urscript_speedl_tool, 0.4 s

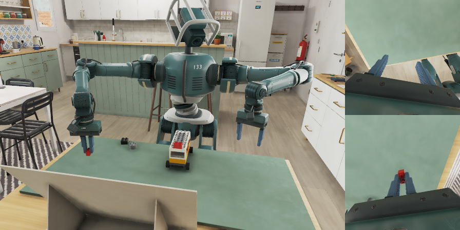R -336 477 826, -1 100 0, -100 -1 -5, 14. L 319 438 850, 1 100 1, -79 0 61, 75. Base. Camera 546, 0 36 93, 100 -1 0

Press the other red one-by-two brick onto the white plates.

speedl(in_tool([-0.038, -0.224, -0.069, 0.00, 0.01, -0.78]), a=5) # right
rq_move(255) # right
speedl(in_tool([0.000, 0.000, 0.000, 0.00, 0.00, 0.00]), a=5) # left
rq_move(81) # left
set_base([0.000, 0.000, 0.000])
